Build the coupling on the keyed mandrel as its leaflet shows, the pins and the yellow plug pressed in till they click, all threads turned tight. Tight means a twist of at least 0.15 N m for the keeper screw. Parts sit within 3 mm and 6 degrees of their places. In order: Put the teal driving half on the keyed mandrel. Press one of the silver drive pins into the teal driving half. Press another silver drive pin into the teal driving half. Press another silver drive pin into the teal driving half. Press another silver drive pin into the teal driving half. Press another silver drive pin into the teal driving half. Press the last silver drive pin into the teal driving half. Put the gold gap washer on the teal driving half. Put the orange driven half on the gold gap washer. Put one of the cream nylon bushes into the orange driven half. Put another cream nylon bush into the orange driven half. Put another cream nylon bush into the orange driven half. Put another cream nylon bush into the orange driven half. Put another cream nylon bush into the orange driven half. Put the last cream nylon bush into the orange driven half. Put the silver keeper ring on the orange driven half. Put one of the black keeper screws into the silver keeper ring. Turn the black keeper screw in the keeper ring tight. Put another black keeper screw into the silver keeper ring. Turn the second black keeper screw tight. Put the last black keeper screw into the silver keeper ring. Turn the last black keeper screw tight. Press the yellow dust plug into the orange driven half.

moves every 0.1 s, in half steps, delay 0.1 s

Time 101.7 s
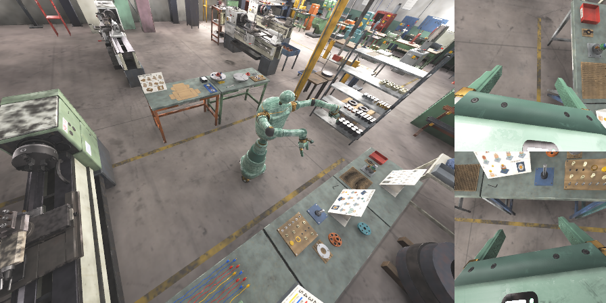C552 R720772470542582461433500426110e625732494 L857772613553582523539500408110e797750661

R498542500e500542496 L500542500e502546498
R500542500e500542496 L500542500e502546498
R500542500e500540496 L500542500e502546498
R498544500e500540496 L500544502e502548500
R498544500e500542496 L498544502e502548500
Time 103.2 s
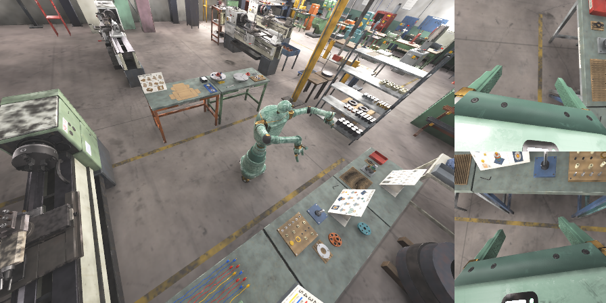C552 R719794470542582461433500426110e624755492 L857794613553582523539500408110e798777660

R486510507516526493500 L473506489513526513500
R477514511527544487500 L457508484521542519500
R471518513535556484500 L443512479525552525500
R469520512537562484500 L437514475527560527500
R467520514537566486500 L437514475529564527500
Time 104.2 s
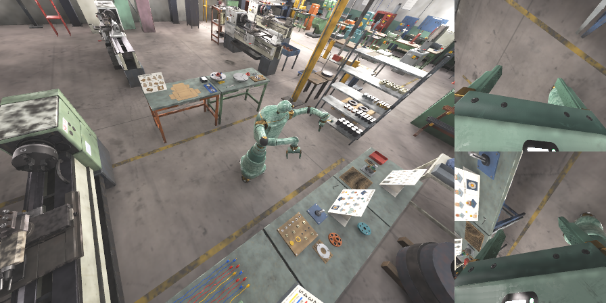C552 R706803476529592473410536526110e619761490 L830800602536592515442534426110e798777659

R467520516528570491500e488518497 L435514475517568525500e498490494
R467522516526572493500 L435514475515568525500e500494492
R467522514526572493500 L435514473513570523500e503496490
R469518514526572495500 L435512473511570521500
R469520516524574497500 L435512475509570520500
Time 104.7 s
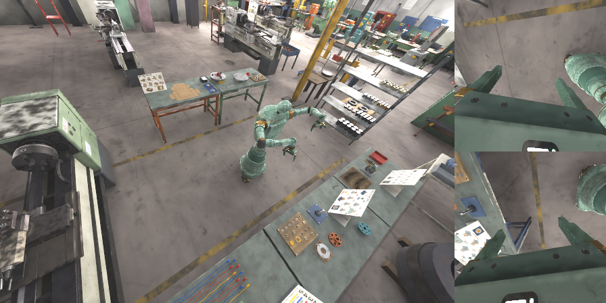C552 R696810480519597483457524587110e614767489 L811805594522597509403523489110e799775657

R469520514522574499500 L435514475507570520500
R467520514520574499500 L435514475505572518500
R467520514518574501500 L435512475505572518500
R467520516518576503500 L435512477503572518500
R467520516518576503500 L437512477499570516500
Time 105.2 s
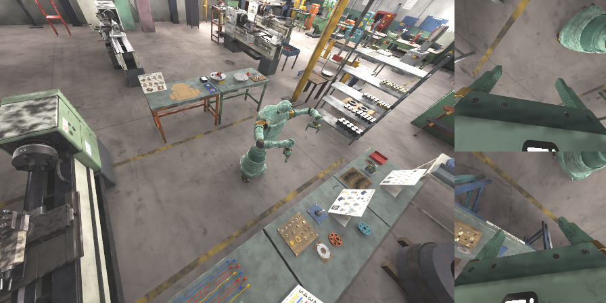C552 R689814484511599490518508598110e612770489 L795808587510599504412506548110e800776653

R469518514516574505500 L441512477497566516500
R469518514514574507500 L451508481497554512500
R471518515512570507500 L465506486498538508500
R475514511508558506500 L482502493498520504500
R482510509506542506500
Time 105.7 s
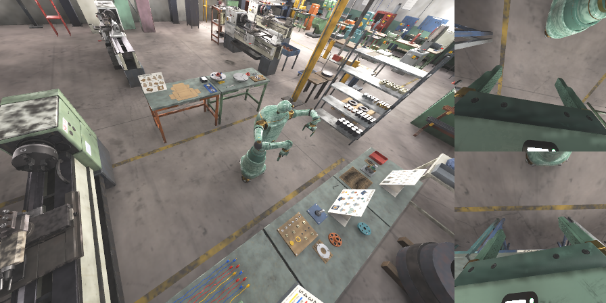C552 R681820488502600499576499565110e608775489 L782810582500600500445500584110e802777648

R492504506502520504500
R498500502500506502500
L500500500
hold
hold
hold
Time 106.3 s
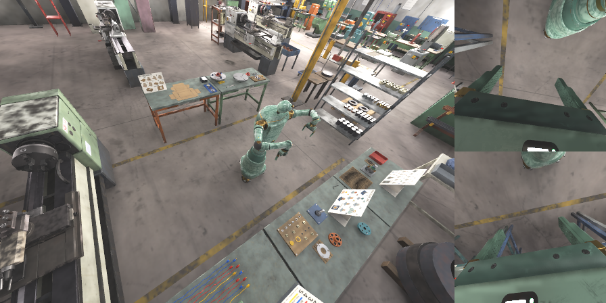C552 R679820488500600500584501554110e608776489 L782810582500600500446500584110e802778648

B502501499
B504501498
B505501498
B505502498
R498500502 B507503497
B508503496
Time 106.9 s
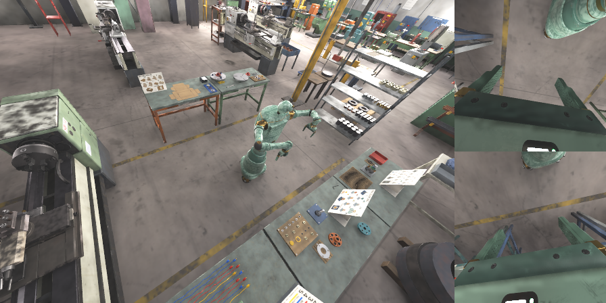C552 R680821487500600500584500554110e609776488 L783810580500600500446500584110e803778646

B510503495
B511504494
B512504494
B513505494
B515505493
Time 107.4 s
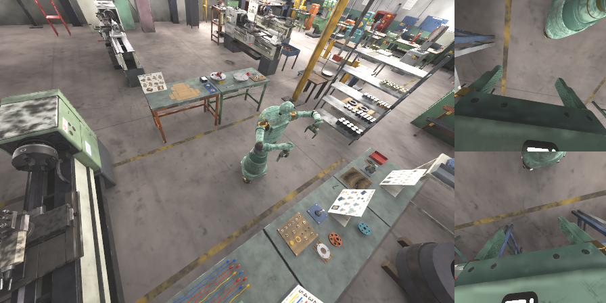C552 R682821483500600500585501552110e611776486 L787810574500600500448500585110e809778640

B516505492
B517506492
B518506491
B519506491
B520507491
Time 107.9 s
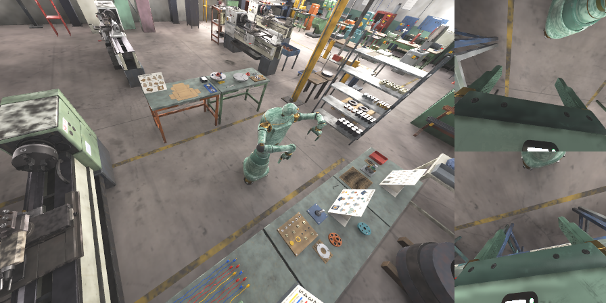C552 R685821477500600500587501549110e615776482 L794810565500600500450500587110e817778629

B521508490
B522508489
B523508489
B524508488
B525508488
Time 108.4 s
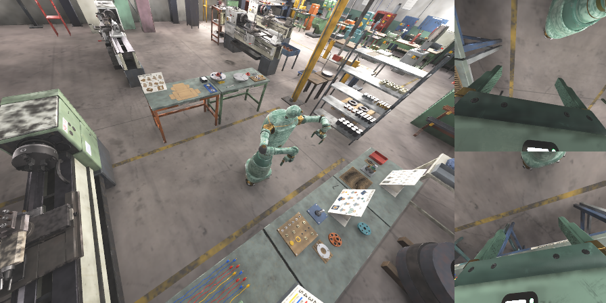C552 R690821469500600500589501546110e620776476 L802810553500600500454500589110e827778616

B526509488
B527509487
B528509487
B528509487
B529510486
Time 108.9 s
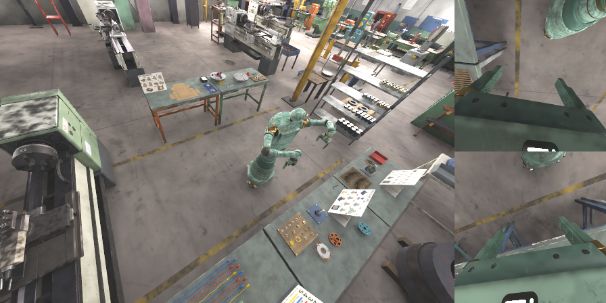C552 R696821458500600500591501541110e626776467 L811810535500600500458500591110e841778595

B529510485
B530510485
B531510486
B531510486
B531511485
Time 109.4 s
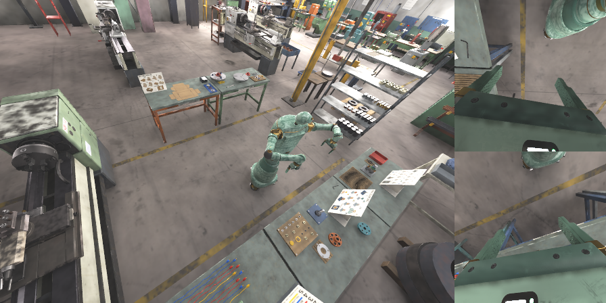C552 R700821447500600500593501537110e631776461 L819810519500600500463500593110e851778579

B532511484
B532511484
B532511485
B532511485
B533511484
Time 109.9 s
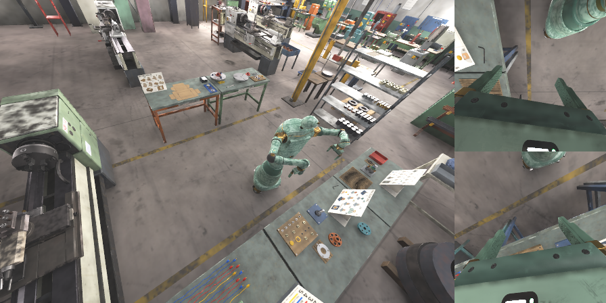C552 R705821432500600500595501531110e637776450 L829810496500600500469500595110e866778553

B533511484
B533511484
B533511484
B533511485
B532511485
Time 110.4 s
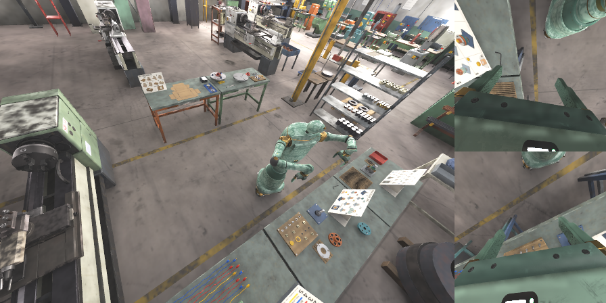C552 R709821420499600500597501526110e641776442 L836810477500600500474500597110e875778534

B532510484
B532510484
B532511485
B532511485
B532511485
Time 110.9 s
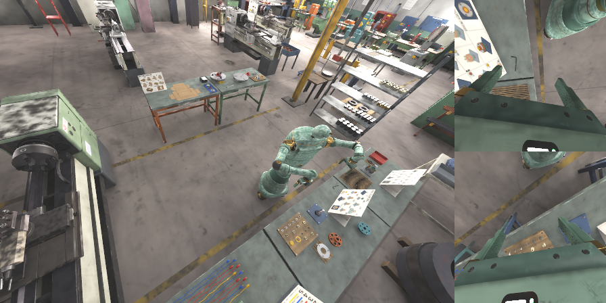C552 R712821405500600500598500520110e647776430 L843810454500600500480500598110e886778505

B531510485
B530510486
B529510486
B529510486
B529510486
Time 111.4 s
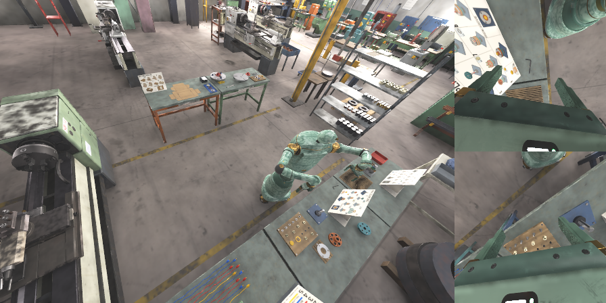C552 R714821393500600500599500515110e650776423 L847810435500600500485500599110e892778487

B528509486
B527509487
B526509488
B526509488
B525508488
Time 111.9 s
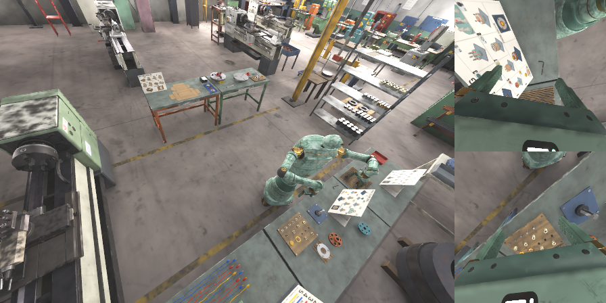C552 R716821381500600500600500510110e653776414 L850810417500600500490500600110e898778466

B524508488
B523508489
B522507490
B521507490
B520507490
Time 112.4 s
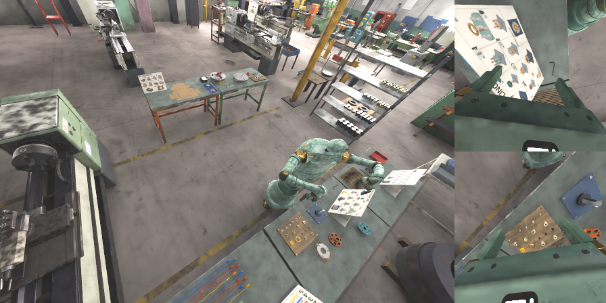C552 R717821370499600500600501505110e655776406 L852810401500600500494500600110e902778448

B518506491
B517506492
B517506492
B516505492
B514505493
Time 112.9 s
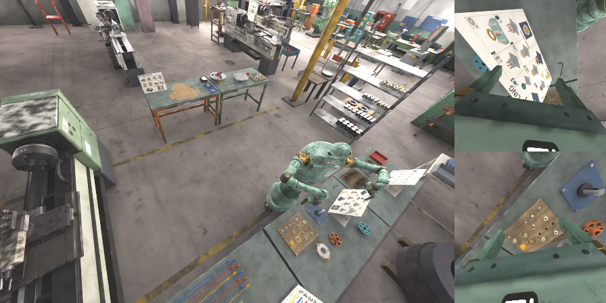C552 R717821363499600500600501502110e656776400 L854810388500600500498500600110e905778434

B513505494
B512504495
B510503495
B509503495
B508503496
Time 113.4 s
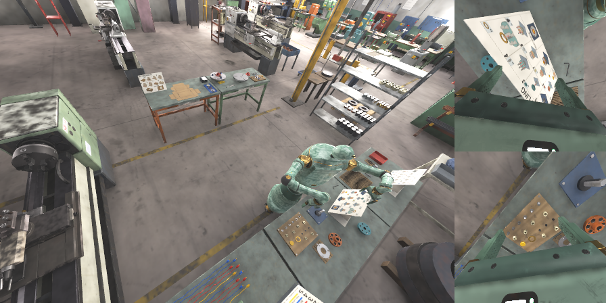C552 R717821357499600500600501500110e657776396 L854810379500600500500500600110e906778424

B507502497
B505502498
B504502498
hold
hold
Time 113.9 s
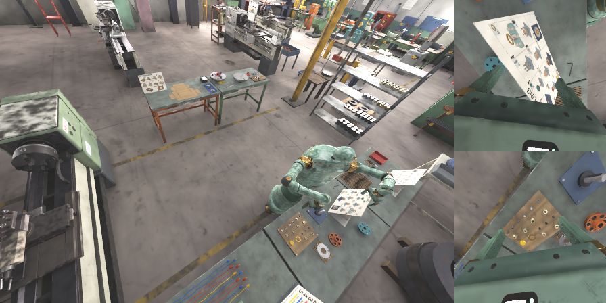C552 R717821354499600500600501499110e658776394 L854810375500600500501500600110e907778419

hold
hold
hold
hold
R500504500 L500504500
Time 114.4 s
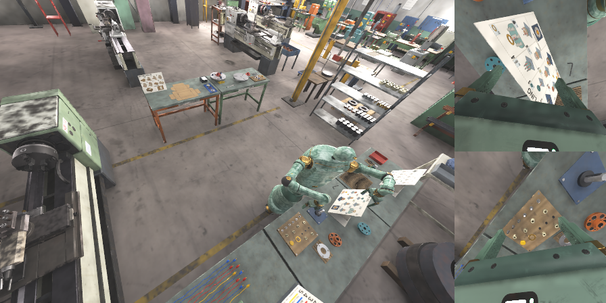C552 R717821354499600500600501499110e658776394 L854810375500600500501500600110e907778419

R500514500e498510498 L500514500e500512500
R500522500e498516498 L500522500e500518498
R500518500 L500518500e502520498
R500504502e498502500 L500504502e500508502
L500500504
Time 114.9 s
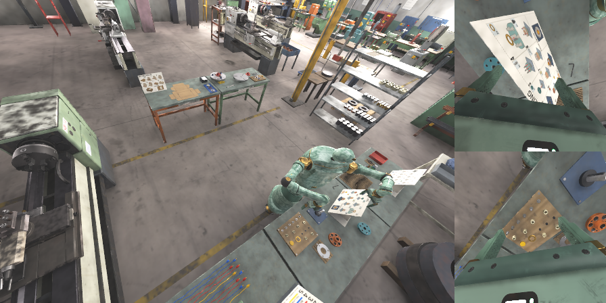C552 R717824354500600500600500499110e658779393 L854814374500600500501500600110e907781419

hold
hold
hold
L513500485500504500460
L530500469500508500460
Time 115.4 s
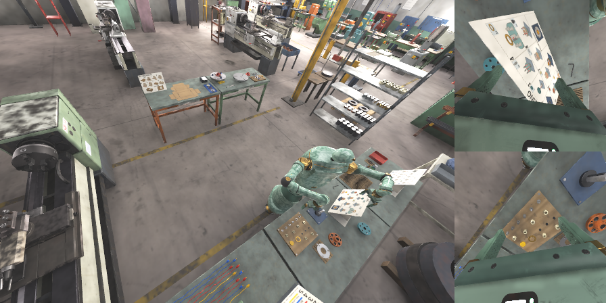C552 R717824354499600500600501499110e657778393 L854814375500600500501500600110e907781419

L547502450500512500469
L559504435500514500500
L566502425500516500500
L568502423498518498500
L568504423498518498500
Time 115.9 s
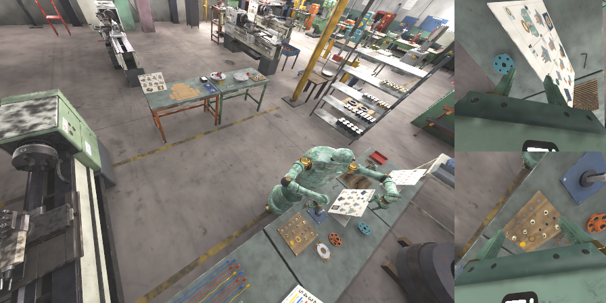C552 R717824354499600500600501499110e657778393 L869815358499600501514499599058e906783415

L570504423498518498500
L568504425498518500500
L562504431498516500500
L547506448498512498500
L530506467496508498500
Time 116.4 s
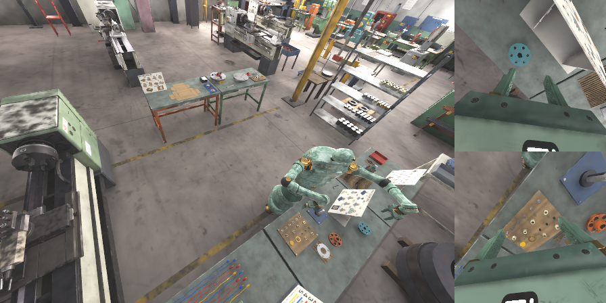C552 R717824354499600500600501499110e657778393 L886816341499600501529499596058e901786406

L515502485
hold
hold
hold
hold
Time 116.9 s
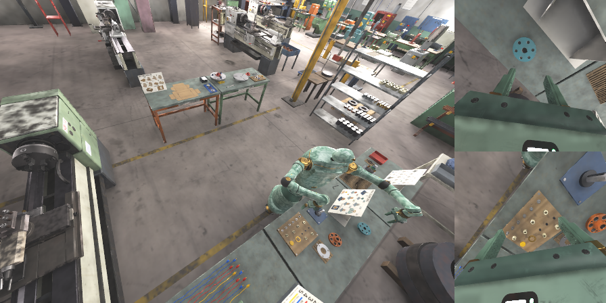C552 R717824354499600500600501499110e657778393 L890817336500600500532500595058e900787403

hold
L500498500
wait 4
Le504480506
L498498500e505466510
Le505462510
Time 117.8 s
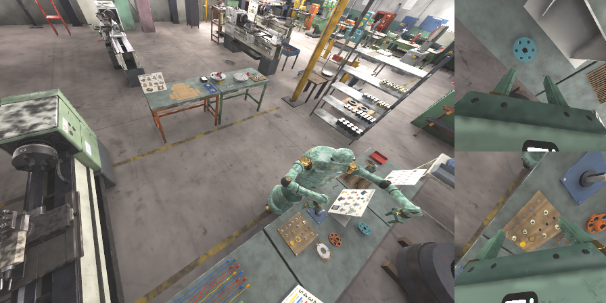C552 R717824354499600500600501499110e657778394 L890817336500600500532500595058e900783404

L500498502e504466506
Le502466506
Le500464506
Le500462506
Le500460506
Le498458508
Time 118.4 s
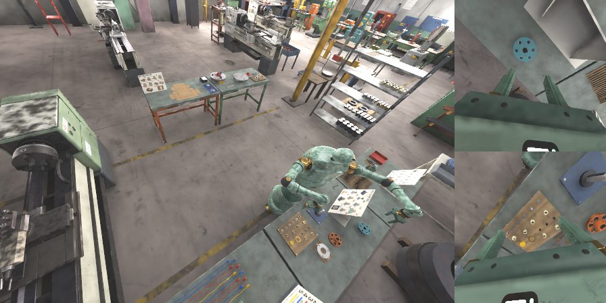C552 R717824354499600500600501499110e657778394 L890817336500600500532500595058e901779405

Le493406516
L502494502e491420514
Le490444507
Le488454503
Le484454501
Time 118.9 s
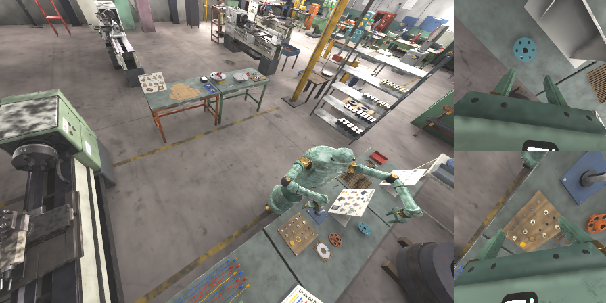C552 R717824354500600500600500499110e657778394 L889817336499600500532500595058e899764408

L500500502500500498500e482456499
L500498502e482462499
Le488476499
hold
L502500500
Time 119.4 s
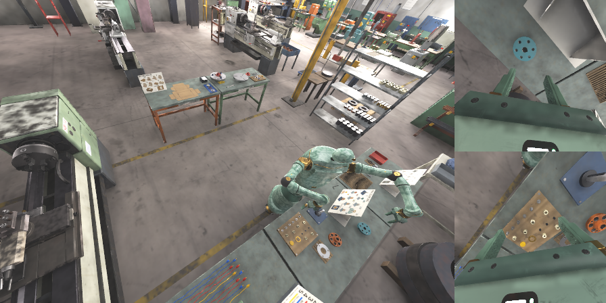C552 R717824354500600500600500499110e657778394 L889817336500600500532500595058e895754408

hold
hold
L500518502
L500538504e514530499
L500562504e522554497
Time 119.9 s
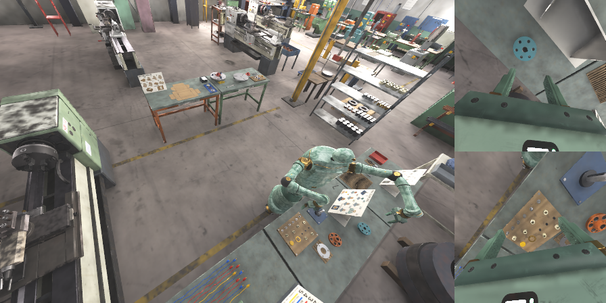C552 R717824354500600500600500499110e657778394 L890818336500600500532500595058e895754408

L502580502500498500500e522566493
L502590502e518566493
L500590504500500500500e516568497
L498592504500500500500e512566497
L500592504
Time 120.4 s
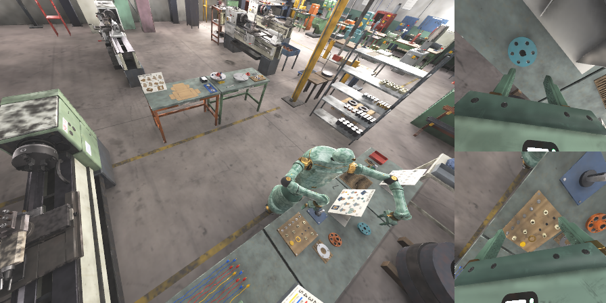C552 R717824354500600500600500499110e657778394 L890839337500600501532499595058e900770406

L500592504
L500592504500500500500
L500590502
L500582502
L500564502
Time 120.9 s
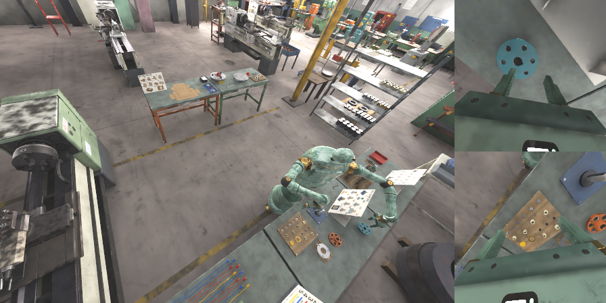C552 R717824354499600500600501499110e657778394 L890864338501600502531498595058e899782403

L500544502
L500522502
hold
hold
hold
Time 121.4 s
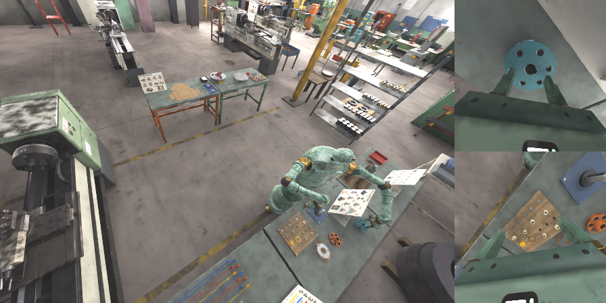C552 R717824354499600500600501499110e657778394 L890875338501600501531499595058e898787401

hold
L496508496500476500500
L492520492500454502500e487502483
L492530492500460502500e485506481
L496532494500478500500
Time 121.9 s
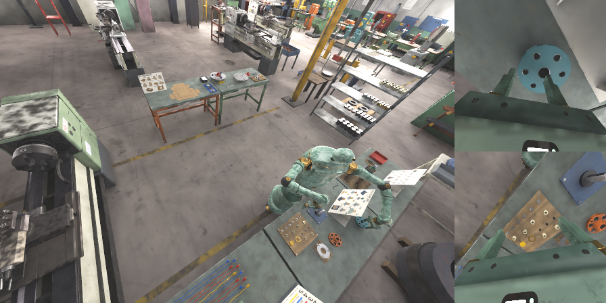C552 R717824354499600500600501499110e657778394 L889877337500600501515499599058e897787399

L500526500500490500500
L500514500
L500508500
L498502500498500500460
L500498500498500500460
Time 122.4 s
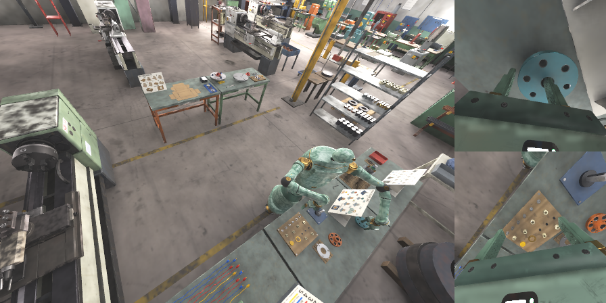C552 R717824354499600500600501499110e657778394 L889883336499600501504499600058e895790397

L498498500500500500490
L498498500500500500490
R500500500500500500460 L498496500500500500490
R506506500502502498460
R516512499504504498460 L498490500
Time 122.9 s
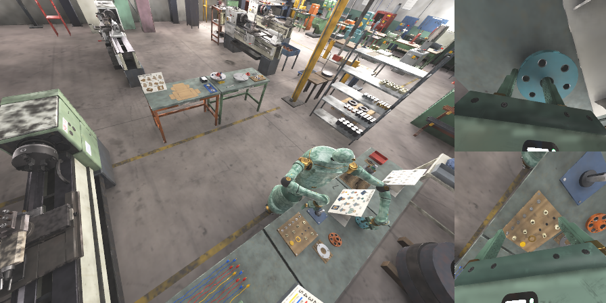C552 R717824354499600500600501499108e658778393 L889883337500600501504499600050e895790397

R526518497508506496473 L498478500
R532524498510508495500 L500462500
R534526500512510493500 L498442500
R536528500512510493500 L494420498
R536528498510510495500 L485418489502498500500
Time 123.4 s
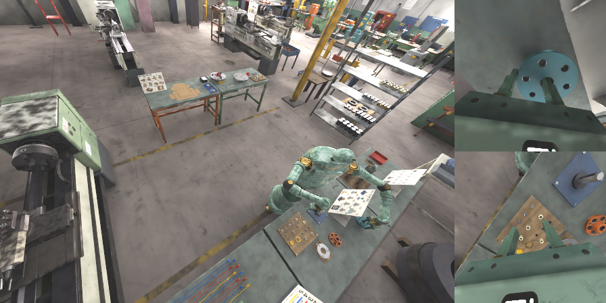C552 R724830353504600508600497492050e662782388 L889878336500600500504500600050e897787399

R538528498510510495500 L475426479502494500500e489464487
R538528498512510495500 L460442466502490500500
R536528498512508495500 L448452455502488498500
R536530498512508495500 L437466447502486498500
R536528498512510495500 L429474442502486500500
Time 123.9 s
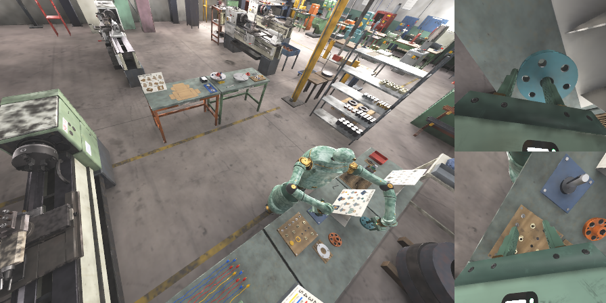C552 R735838352509598519598494483050e671788383 L881863329500600500497500600050e893780395

R538526498512510495500 L425478442502484500500
R538526498512510495500 L423476444502482500500
R536526498512510495500 L420476452502480500500
R536526500512510497500 L416476458502480500500
R538526500512508497500 L414474462502478500500
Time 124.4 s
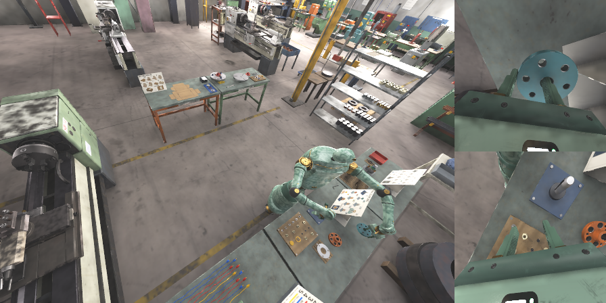C552 R746845350516594530596493473050e680795378 L862860312500600500481500598050e876781380

R538526498512508497500 L412474467502478500500
R538528498512510497500 L411474479502476500500
R538526500512510497500 L408472491502474500500e443504477
R538526500512508497500 L410470503502474500500e457500486
R538526498512508497500 L411472515502474502500e465488488
